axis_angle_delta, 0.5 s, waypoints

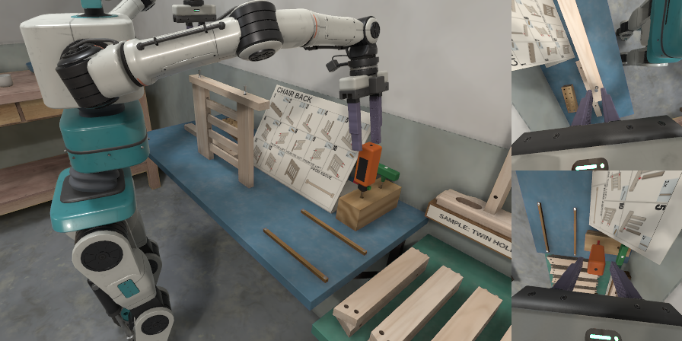R 644 -327 230, 6 -24 -97, 97 24 0, 66. L 351 207 358, 0 1 -100, -100 -9 0, 20. Base. Camera 97 -910 563, 34 81 -49, 92 -38 1

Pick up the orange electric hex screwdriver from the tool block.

right position: 0.6 -2.1 -10.9; rotation: 0.54 -0.83 -0.16 0.6
left position: 0.0 0.0 0.0
base: 0.0 0.0 0.0
